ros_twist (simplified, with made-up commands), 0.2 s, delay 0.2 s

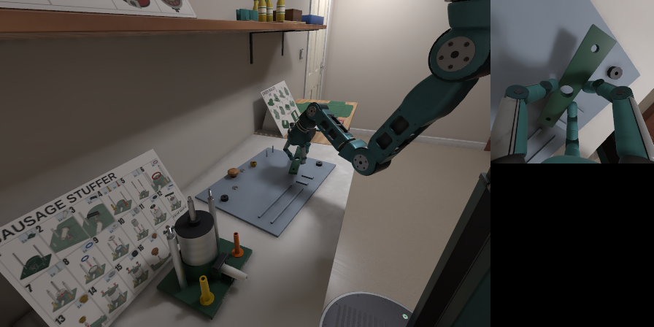R 475 -268 921, -2 -21 -98, -99 -10 4, 41, tips 0 -34 153, 23 13 151, -22 13 151. Base. Camera 238 673 1414, 42 -77 -47, -89 -46 -5

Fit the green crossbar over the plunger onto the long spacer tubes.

twist: {linear: {x: 0.010, y: 0.072, z: 0.038}, angular: {x: -0.42, y: 0.08, z: 0.59}}
gripper: {position: 0.026}
thumb: {thumb_x: 0.000, thumb_y: 0.000, thumb_z: 0.000}
index: {index_x: 0.005, index_y: -0.003, index_z: 0.000}
middle: {middle_x: 0.000, middle_y: 0.000, middle_z: 0.000}
cmd_vel: {linear: {x: 0.000, y: 0.000}, angular: {z: 0.00}}
